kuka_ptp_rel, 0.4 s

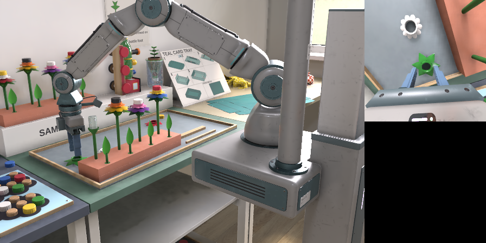R joints -30 53 3 80 -3 48 140, 574 322 827, -1 -1 -100, -96 27 1, 44. Torso joints 509. Base. Camera -442 908 1267, 65 -70 -30, -74 -68 -1

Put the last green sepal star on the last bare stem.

PTP_REL {A1 -0.17, A2 0.96, A3 -0.14, A4 0.19, A5 0.05, A6 -1.12, A7 0.06}
